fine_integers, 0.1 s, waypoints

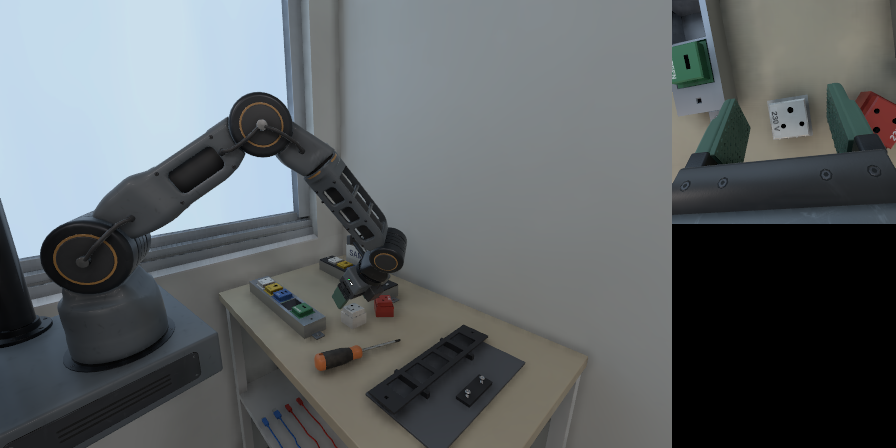R 501 -140 74, 10 61 -79, 98 -17 -1, 72. Base. Camera -28 -588 438, 70 66 -26, 68 -73 -2
50106,-13987,7387,-20126,-16785,-6837,7182,0,0,0

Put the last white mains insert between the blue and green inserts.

50214,-13970,5619,-20387,-16532,-6926,3183,41,0,3
